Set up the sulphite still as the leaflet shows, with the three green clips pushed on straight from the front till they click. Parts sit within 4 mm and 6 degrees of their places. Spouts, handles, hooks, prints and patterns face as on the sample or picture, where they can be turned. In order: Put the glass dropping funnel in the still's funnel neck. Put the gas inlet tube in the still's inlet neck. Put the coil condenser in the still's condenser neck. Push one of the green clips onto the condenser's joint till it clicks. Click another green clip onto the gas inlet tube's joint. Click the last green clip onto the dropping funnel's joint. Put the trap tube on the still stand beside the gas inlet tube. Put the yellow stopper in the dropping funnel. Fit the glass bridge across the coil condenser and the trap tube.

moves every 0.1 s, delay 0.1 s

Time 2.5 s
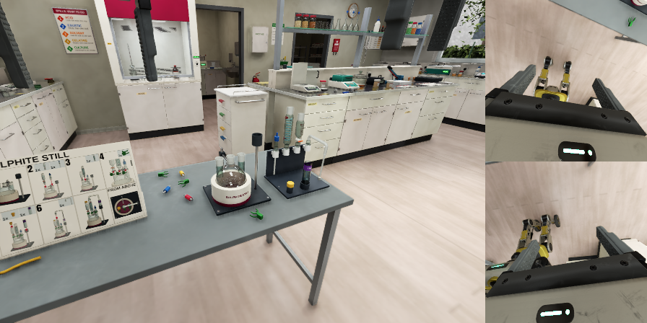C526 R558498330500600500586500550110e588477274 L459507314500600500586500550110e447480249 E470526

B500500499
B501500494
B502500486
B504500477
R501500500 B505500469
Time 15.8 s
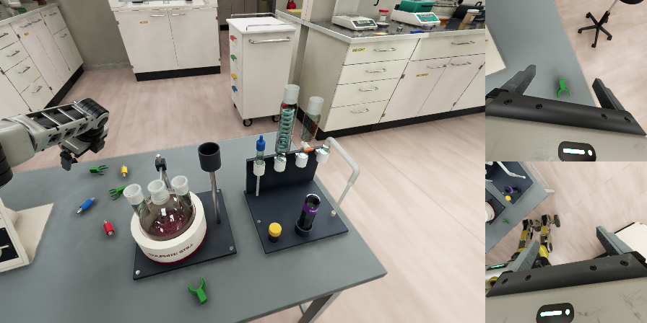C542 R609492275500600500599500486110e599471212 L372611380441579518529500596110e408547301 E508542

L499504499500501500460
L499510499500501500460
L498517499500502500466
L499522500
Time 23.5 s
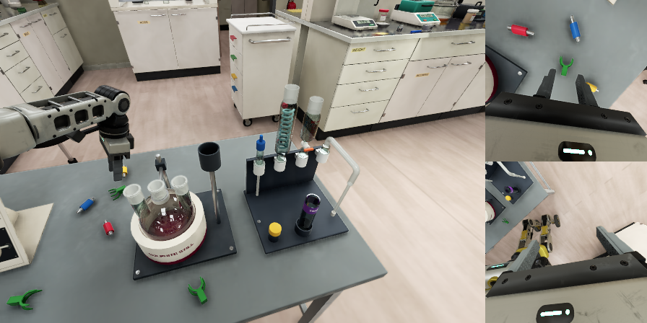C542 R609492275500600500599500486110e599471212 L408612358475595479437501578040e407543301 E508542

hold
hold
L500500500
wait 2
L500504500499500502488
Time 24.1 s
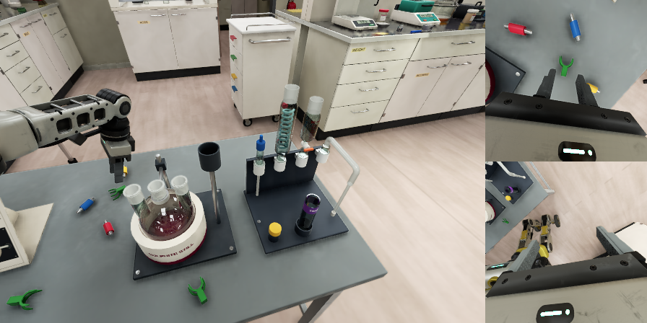C542 R609492275500600500599500486110e599471212 L408613358475595479437500578040e407544301 E508542

L500508499497500504500
L500514499495500506500
L500518499494499507500
L500520499495499507500
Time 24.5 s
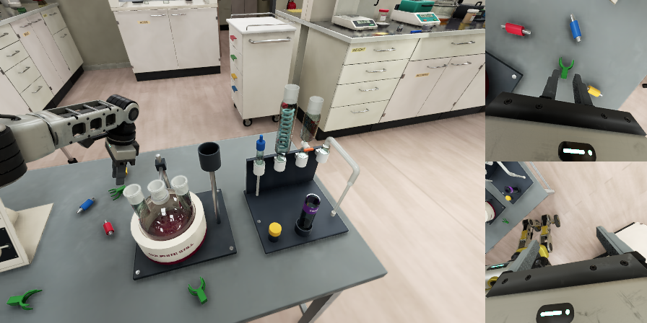C542 R609492275500600500599500486110e599471212 L408619358468591473437501578028e415547305 E508542

L499518499497500505500
L500516499
L500513500
L500508500
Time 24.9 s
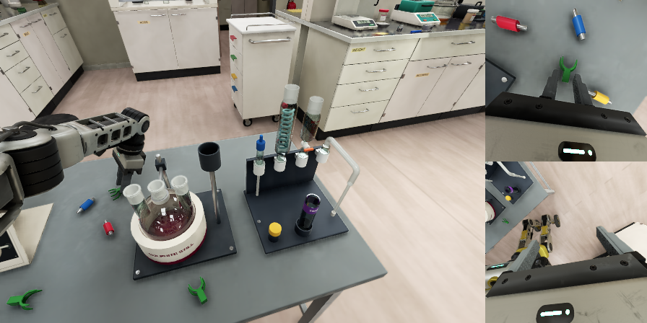C542 R609492275500600500599500486110e599471212 L408626358464588470437500577028e422552306 E508542

L500503500
hold
hold
L500500500500500500472
hold
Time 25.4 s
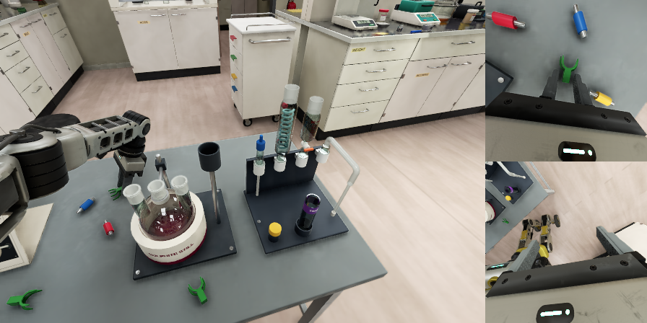C542 R609492275500600500599500486110e599471212 L408626357464588470437500578028e422553306 E508542

hold
hold
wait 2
L500493500
L500487500
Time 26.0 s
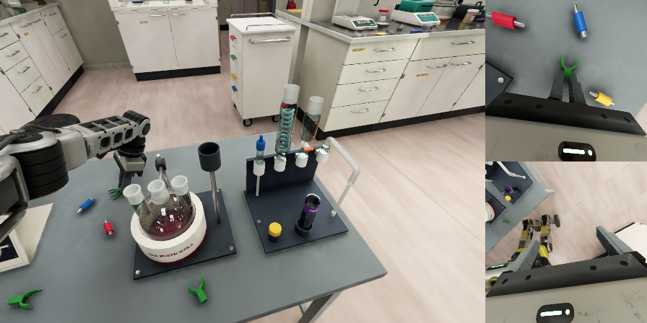C542 R609492275500600500599500486110e599471212 L408626357464588470437500578012e421552306 E508542

L500481500500501500500
L501478500500502500500
L502476499500506500500e483483497
L503477497499511500500
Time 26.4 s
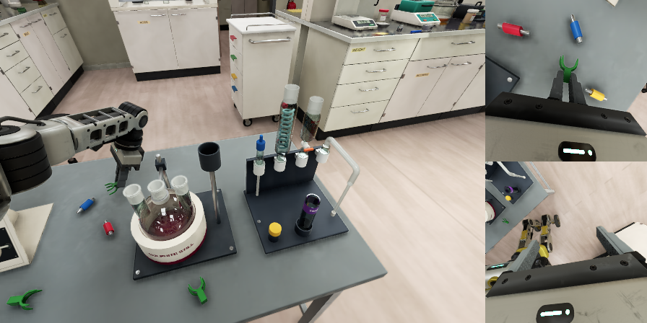C542 R609492275500600500599500486110e599471212 L408617358463588472439500579012e415546305 E508542

L504478496499515500500
L505479496500517500500
L505479496500517500500
L506480496500517500500
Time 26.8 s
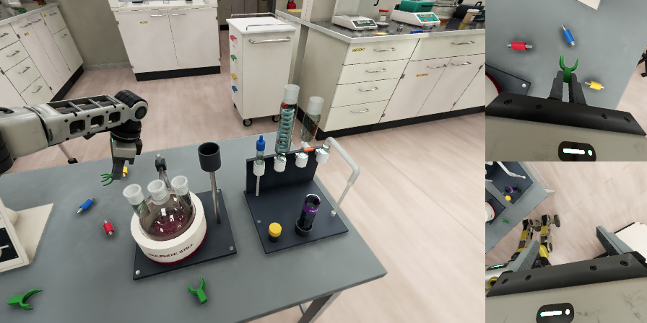C542 R609492275500600500599500486110e599471212 L410608356457588481459500591012e406540301 E508542

L506480497500518500500
L506480497499518500500
L506481496499517500500
L507482495500517500500e489486493
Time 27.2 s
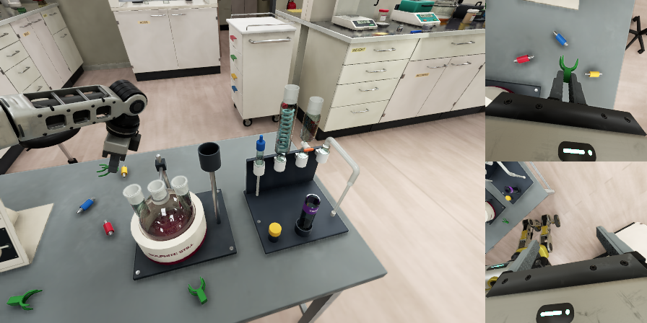C542 R609492275500600500599500486110e599471212 L413599354454588493485500599012e400536298 E508542

L509483494500518500500e490488493
L510484494500518500500
L510486494500517500500
L511487493500517500500
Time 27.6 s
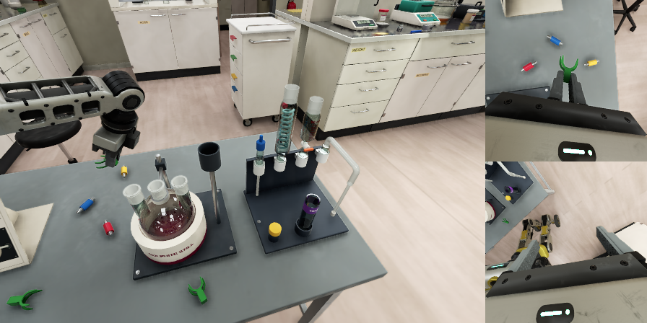C542 R609492275500600500599500486110e599471212 L417592352453588506512500599012e396532294 E508542

L512488491499518500500
L513489491499518500500
L513491491500516500500
L512493492500514500500
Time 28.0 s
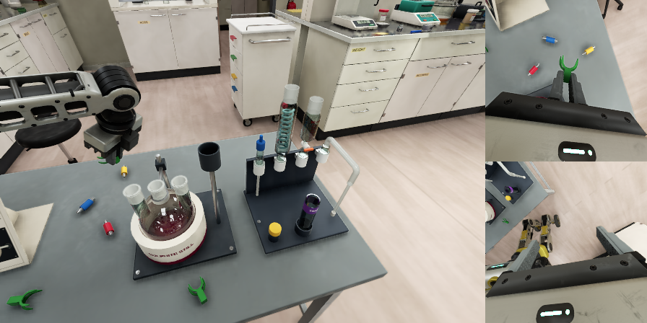C542 R609492275500600500599500486110e599471212 L422586348456588518539500592012e392530291 E508542

L509496494500510500500
L506498496500506500500
hold
hold
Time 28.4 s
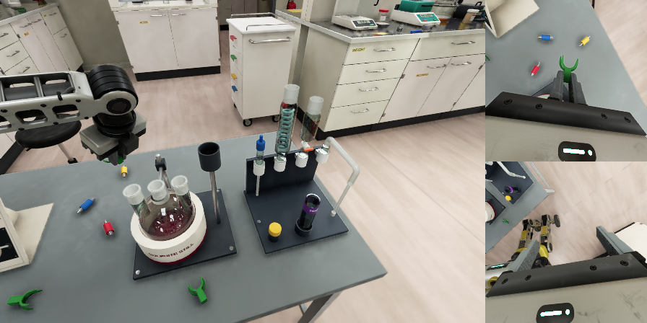C542 R609492275500600500599500486110e599471212 L426585346459588524551500586012e391530289 E508542

L500500500
hold
B499500501
B497500508
B492500522
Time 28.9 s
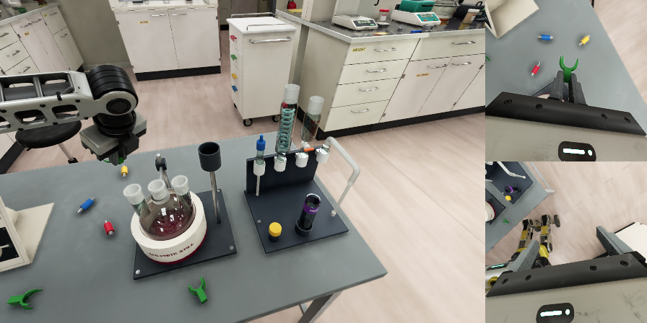C542 R609492275500600500599500486110e599471212 L426585346459588524550500586012e391530289 E508542

R499500500 L499500499 B486500538
B482499552
R499499500 B478499561
R500500501 L499500500 B476498567
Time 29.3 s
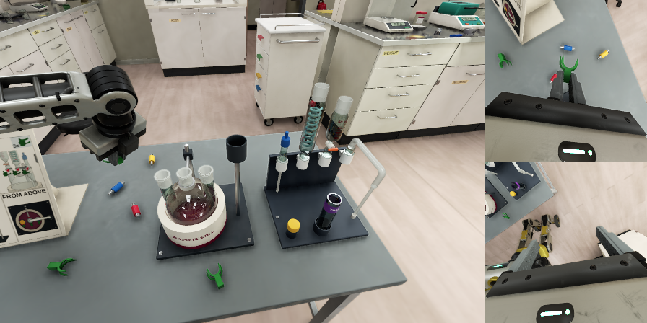C542 R609492275500600500599500486110e599471212 L426585345459588524550500586012e391530289 E508542

B476498569
B477498567
B479499561
B482499551
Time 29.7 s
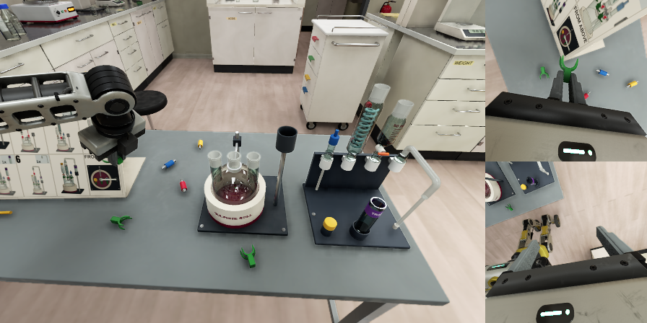C542 R609492275500600500599500486110e599471212 L425585346459588524550500586012e391530289 E508542

L501500500 B487500538
R501500500 B492500523
R501500500 L502500501
hold
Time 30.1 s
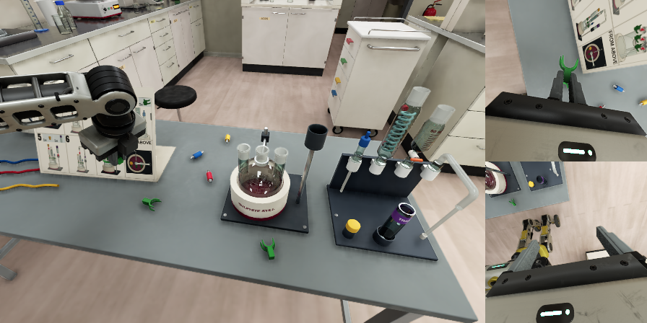C542 R609492275500600500599500486110e599471212 L426585346459588524551500586012e391530289 E508542

R501501500 L501500501
hold
hold
hold
hold
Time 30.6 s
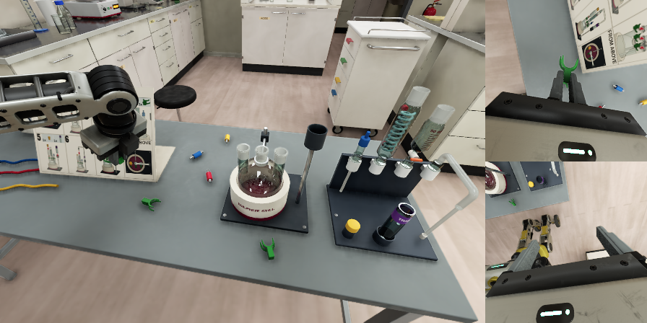C542 R609492275500600500599500486110e599471212 L426585346459588524550500586012e391530289 E508542

R501500500
R504502498501501500500
R510504496502502500500
R516507493503504500500
R521511492503505501500
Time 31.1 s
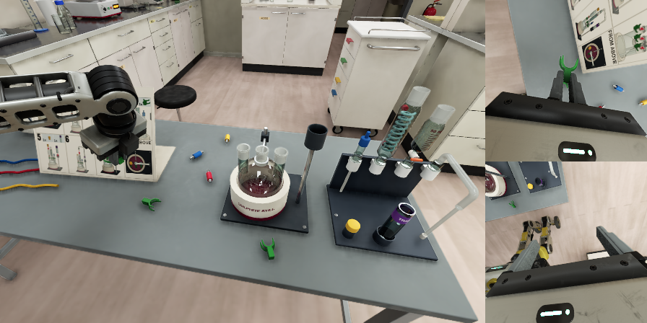C542 R613494273500600503599501483110e601473209 L426585346459588524550500586012e391530289 E508542

R525515490504506501500
R529519489505506501500
R532524489506506501500
R533530492506506502500
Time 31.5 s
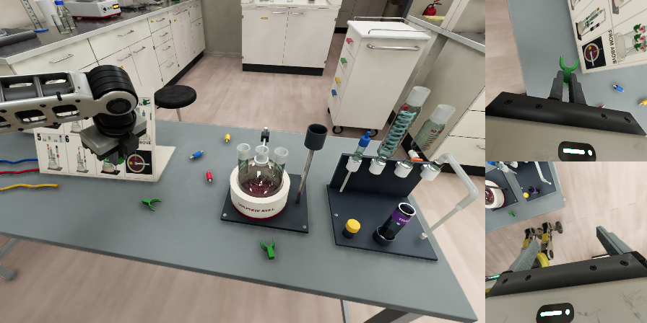C542 R626502269498599511597504474110e608482202 L426585346459588524550500586012e391530289 E508542

R532535495505506502500
R530540499505505501500
R526544505506503501500e522540493
R520546514506500501500e523545499
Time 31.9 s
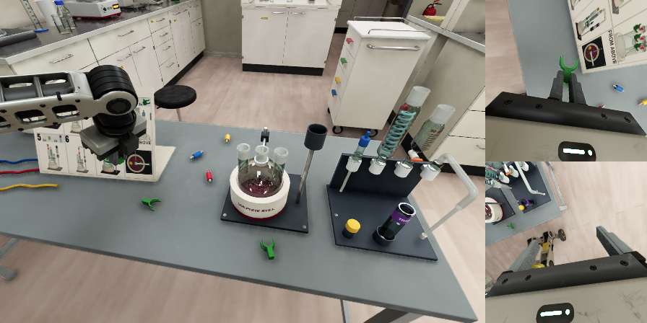C542 R639519268497598519594510468110e617498197 L426585346459588524550500586012e391530289 E508542

R514547523506498500500e522544507
R506545531506496498500e519543512
R498540537507495499500e517540519
R491532540507496501500e514536522
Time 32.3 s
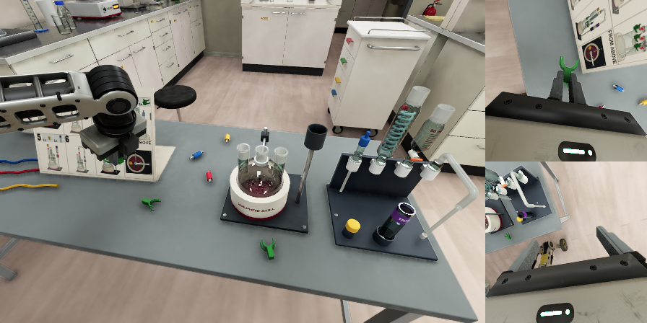C542 R642539281496596529596512474110e626517203 L426585346459588524550500586012e391530289 E508542

R486525540506496504500e511529525
R481519541505496504500e509523528
R477514542505496503500e506519530
R473508543505495502500e504515532
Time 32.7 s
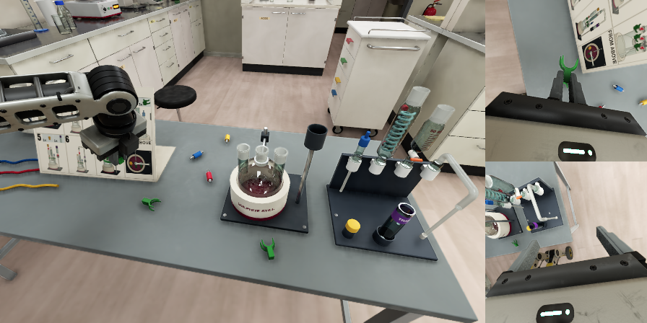C542 R634548299489593536596519482110e630528215 L426585346459588524550500586012e391530289 E508542

R471503542505494500500
R470497540505494498500
R469493538504494497500
R470490535504494496500
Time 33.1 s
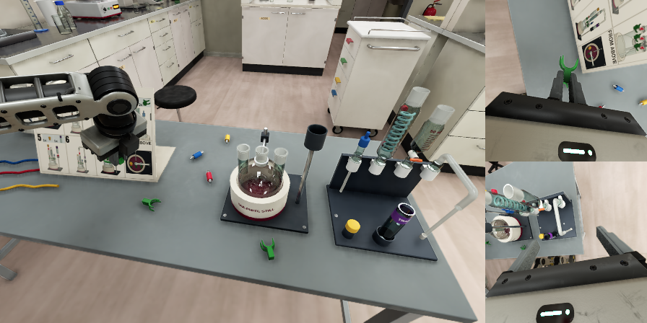C542 R620548317487590541598518492110e630535232 L426585346459588524550500586012e391530289 E508542

R472489531504495495500
R474488526504496494500
R476487523504496494500
R479486519504496494500
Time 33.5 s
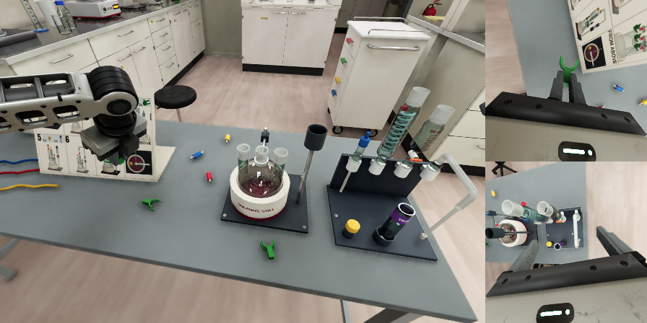C542 R609542329492589545600510499110e626536248 L426585346459588524550500586012e391530289 E508542

R482487516504497495500
R485490512503498495500
R489492509502498496500
R492493507502498497500
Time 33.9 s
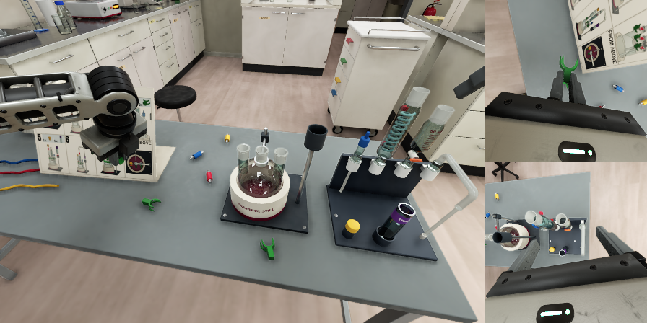C542 R602537335497587549600502504110e623535255 L426585346459588524550500586012e391530289 E508542

R495496504501499498500
Re510447470 Le500500501
R500499500e511437464
Re508453469
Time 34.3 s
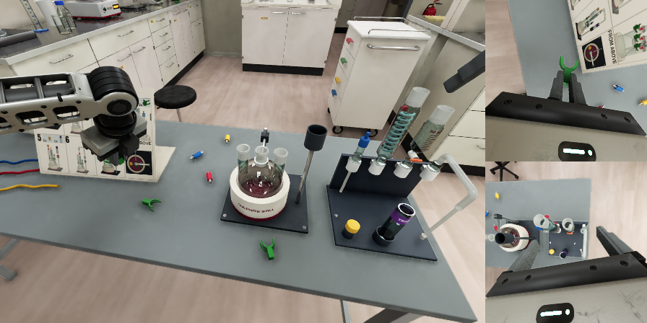C542 R599535337499587550600498506110e624525253 L426585346459588524550500586012e391530289 E508542

hold
R505501498500501502460
R500505502500500501460
R500509504500501500460
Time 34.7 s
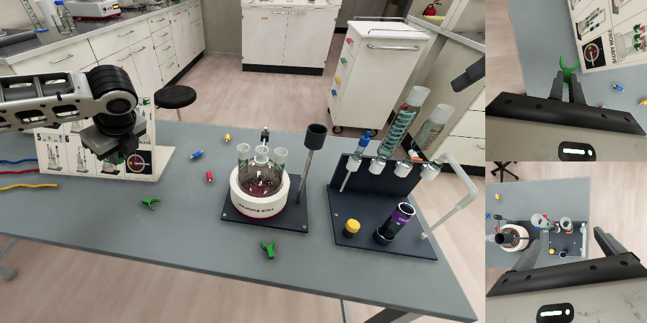C542 R601536336497587550600500505071e625519247 L426585346459588524550500586012e391530289 E508542

R502516508500501500472
R502524512500501501500
R502527513
R502524512501500501500
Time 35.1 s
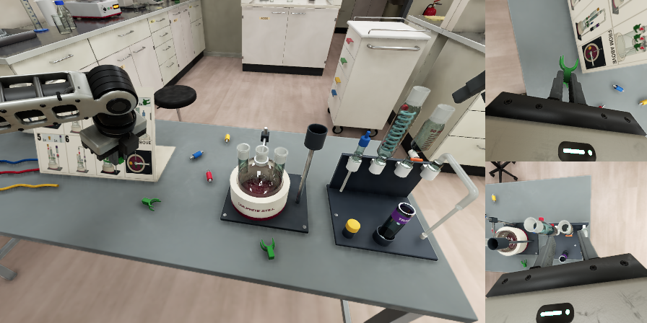C542 R602546341498587550600501503043e625522249 L426585346459588524550500586012e391530289 E508542

R501521512501500501500
R500521512
R499519511
R500515508
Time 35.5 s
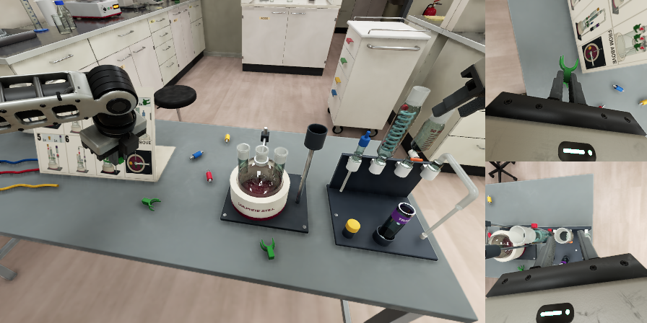C542 R602555346497586550600502503043e625524251 L426585346459588524550500586012e391530289 E508542

R500509505
hold
hold
hold
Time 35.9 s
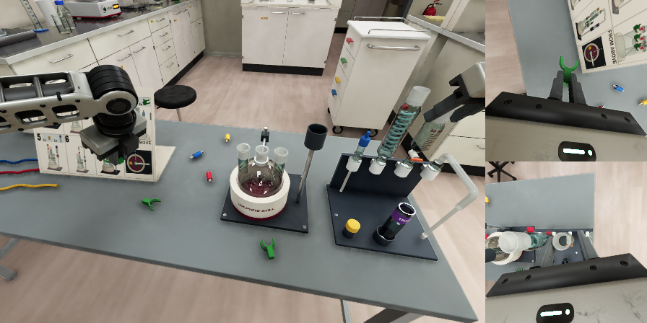C542 R602557347497586550600502503043e624525252 L426585346459588524550500586012e391530289 E508542

hold
R498499501
R495498502
R496498502
hold
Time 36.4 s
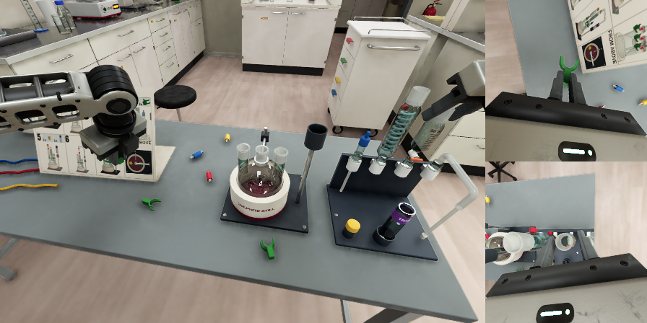C542 R600557348497586550600502503043e624525253 L426585346459588524550500586012e391530289 E508542

hold
R500500500500500500460
R500500500500500500460
R500500500500500500469
hold
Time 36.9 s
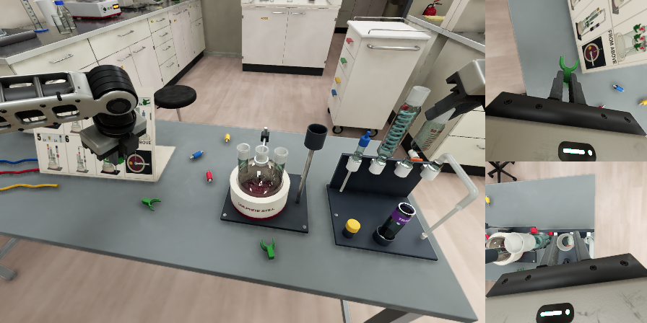C542 R600556348497586550600501503027e624525253 L426585346459588524550500586012e391530289 E508542

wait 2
R499493500 L502500499500502500500
R499486500 L504501498500506500500
R498477497e499488499 L506502496500511500500
R496474492e500489497 L508502494500514500500
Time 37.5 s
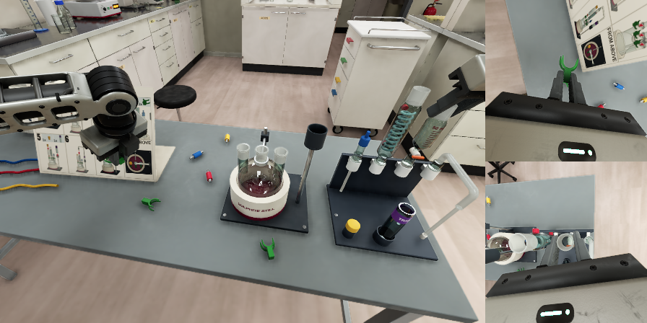C542 R600553348497586550600501503027e623522253 L427585345461588526556500583012e390530288 E508542

R489477478e504494489 L510502493500517500500
R482483466 L511503493500519500500
R471487463 L511503493500519500500
R461490468 L511503493500519500500
